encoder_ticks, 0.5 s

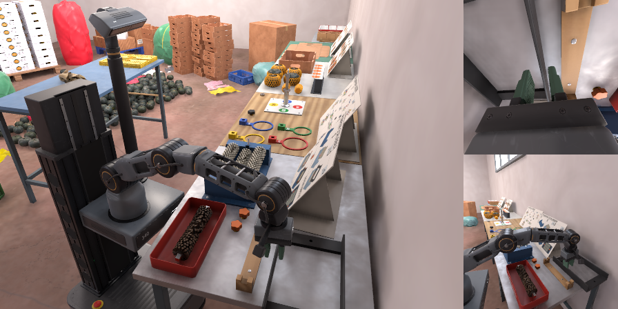R joints 5 53 42 2 81 -109, 682 -44 76, 7 2 -100, -97 -24 -7, 28. Torso joints 335. Base. Camera 907 -654 757, -44 74 -51, 87 50 -1
2099,2653,2527,2067,2967,812,28,335,0,0,2048

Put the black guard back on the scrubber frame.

2096,2684,2488,2058,2994,817,28,335,0,0,2048
